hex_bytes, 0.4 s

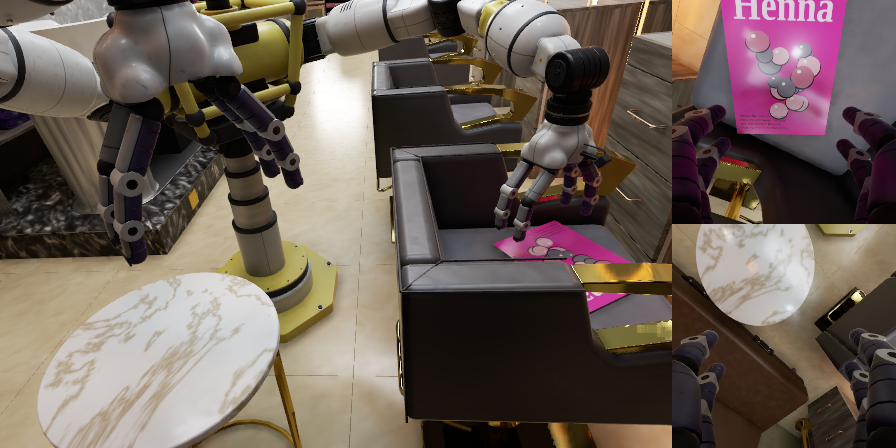R -195 259 491, 0 100 0, 74 0 67, 202, tips 29 -117 235, 29 116 235, -29 116 235, -29 -116 235. L 453 571 861, -1 100 1, -91 -1 -41, 184, tips 29 105 235, 29 -105 235, -29 -105 235, -29 104 235. Camera 662, -5 54 84, 100 10 0

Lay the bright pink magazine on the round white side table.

8008028008008008000008008008008008008008008008008008008007D77B9972800800800163800800800800800800800800800800800800
